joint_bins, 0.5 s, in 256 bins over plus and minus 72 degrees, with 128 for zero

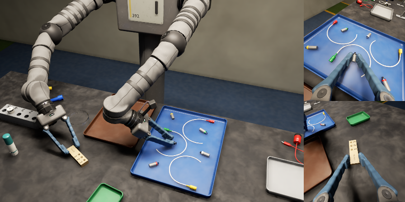R joints 71 24 -84 49 -71 48 -72, 767 -75 872, 37 68 -63, 88 -48 0, 29. L joints 84 -1 -129 34 -138 130 94, 624 265 873, -24 73 -64, 95 31 0, 11. Camera 1322 423 1651, -74 -24 -63, -30 95 -1

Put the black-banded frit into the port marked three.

133 133 125 141 124 125 140 40 140 149 145 166 131 122 152 0
